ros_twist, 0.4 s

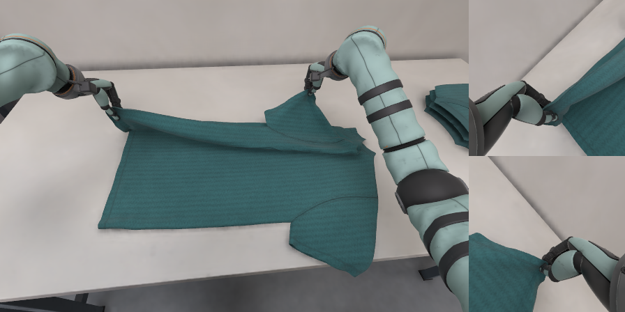R 711 -273 894, 6 1 -100, 100 6 6, 0, tips 12 39 102, 18 44 104, 3 45 103. L 646 234 899, -8 -17 -98, -98 17 5, 0, tips 13 -30 106, 19 -42 105, 4 -39 105. Base. Head -5 38. Camera 199 -7 1271, 62 -7 -78, -9 -100 2

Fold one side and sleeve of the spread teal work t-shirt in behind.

right_twist: {linear: {x: 0.044, y: 0.002, z: 0.102}, angular: {x: 0.00, y: -0.21, z: 0.00}}
right_gripper: {position: 0.000}
right_thumb: {thumb_x: 0.000, thumb_y: 0.000, thumb_z: 0.000}
right_index: {index_x: 0.000, index_y: 0.000, index_z: 0.000}
right_middle: {middle_x: 0.000, middle_y: 0.000, middle_z: 0.000}
left_twist: {linear: {x: 0.080, y: -0.002, z: 0.050}, angular: {x: -0.01, y: -0.09, z: 0.01}}
left_gripper: {position: 0.000}
left_thumb: {thumb_x: 0.000, thumb_y: 0.000, thumb_z: 0.000}
left_index: {index_x: 0.000, index_y: 0.000, index_z: 0.000}
left_middle: {middle_x: 0.000, middle_y: 0.000, middle_z: 0.000}
cmd_vel: {linear: {x: 0.000, y: 0.000}, angular: {z: 0.000}}
head: {pan: 0.00, tilt: 0.00}
